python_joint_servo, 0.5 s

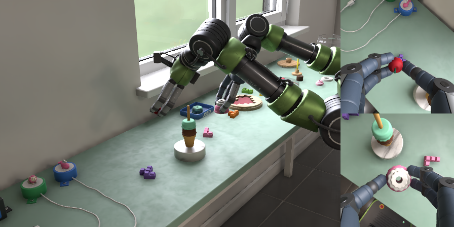R joints -37 24 90 40 -92 87, 524 199 149, 34 25 -91, 64 -76 3, 32, tips 0 -24 145, 12 23 147, -12 26 146. L joints 28 8 120 31 -86 101, 563 432 208, 43 38 -82, 67 -75 0, 10, tips 0 14 144, 12 -13 146, -12 -13 146. Torso joints 634. Camera -95 1102 573, 63 -68 -38, -75 -66 -5
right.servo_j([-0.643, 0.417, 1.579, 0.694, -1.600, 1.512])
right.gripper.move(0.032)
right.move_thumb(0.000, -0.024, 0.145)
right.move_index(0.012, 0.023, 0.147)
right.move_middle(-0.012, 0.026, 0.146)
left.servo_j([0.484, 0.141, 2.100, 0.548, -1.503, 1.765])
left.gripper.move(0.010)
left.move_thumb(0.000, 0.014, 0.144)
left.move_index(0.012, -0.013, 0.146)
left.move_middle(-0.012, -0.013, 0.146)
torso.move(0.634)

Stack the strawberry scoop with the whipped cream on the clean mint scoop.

right.servo_j([-0.694, 0.614, 1.398, 0.674, -1.585, 1.558])
right.gripper.move(0.017)
right.move_thumb(0.000, -0.017, 0.143)
right.move_index(0.012, 0.016, 0.145)
right.move_middle(-0.012, 0.019, 0.144)
left.servo_j([0.483, 0.140, 2.102, 0.547, -1.503, 1.766])
left.gripper.move(0.000)
left.move_thumb(0.000, -0.009, 0.133)
left.move_index(0.012, 0.008, 0.135)
left.move_middle(-0.012, 0.008, 0.136)
